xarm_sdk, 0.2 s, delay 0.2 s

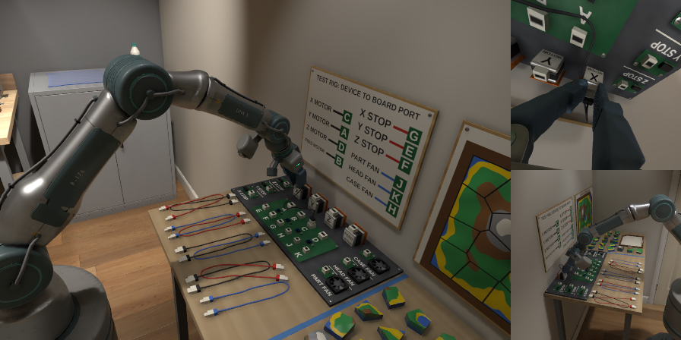R 656 415 73, 41 28 -87, -52 85 3, 15. Base. Camera 431 -500 628, 9 87 -49, 100 -8 5
arm.set_servo_cartesian([655.8, 414.7, 73.0, 177.9, 29.9, -149.4])
arm.set_gripper_position(140)
base.move(0.0, 0.0, 0.0)

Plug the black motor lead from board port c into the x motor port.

arm.set_servo_cartesian([657.6, 415.5, 74.4, 176.0, 24.1, -150.2])
arm.set_gripper_position(0)
base.move(0.0, 0.2, 0.0)
